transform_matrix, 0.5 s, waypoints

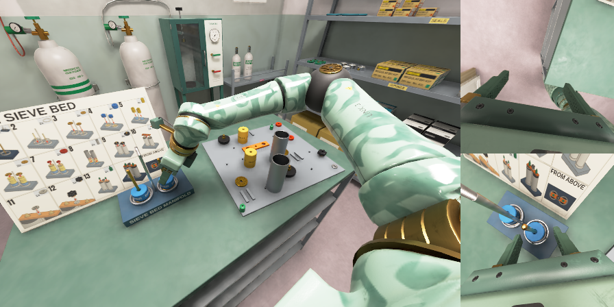R 555 -92 92, 36 36 -86, 70 -71 0, 64. L 410 407 232, 0 0 -100, 0 -100 0, 110. Base. Head -34 40. Camera 163 -47 459, 63 -43 -65, -56 -83 0
right matrix: 0.612 0.702 0.364 0.555 0.603 -0.712 0.360 -0.092 0.512 -0.001 -0.859 0.092; gripper: 0.064
left matrix: 1.000 0.001 -0.002 0.410 0.001 -1.000 -0.001 0.407 -0.002 0.001 -1.000 0.232; gripper: 0.110
base: 0.000 0.000 0.000
head: -0.598 0.701

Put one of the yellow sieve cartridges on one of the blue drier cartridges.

right matrix: 0.876 0.246 0.416 0.511 0.221 -0.969 0.108 -0.276 0.429 -0.003 -0.903 0.104
left matrix: 1.000 0.001 -0.001 0.409 0.001 -1.000 0.000 0.407 -0.001 0.000 -1.000 0.232
head: -0.596 0.701
